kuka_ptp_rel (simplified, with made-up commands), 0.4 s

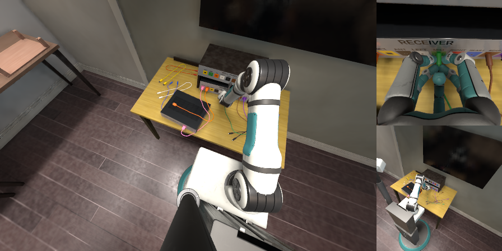R joints -19 55 104 27 -27 131, 706 174 813, 72 4 -69, -53 -62 -58, 17, tips 0 -22 147, 21 -7 146, 5 4 142, 12 -17 93, -7 -4 143. Torso joints 714. Base. Camera 0 211 1637, 39 16 -91, 37 -93 0

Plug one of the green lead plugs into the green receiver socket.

GRIP(22.1)
SET_middle({middle_x 15.0, middle_y 13.6, middle_z 8.0})
SET_little({little_x -18.2, little_y -11.5, little_z 8.8})
SET_base({forward -0.4, left -0.1, turn_left 0.01})
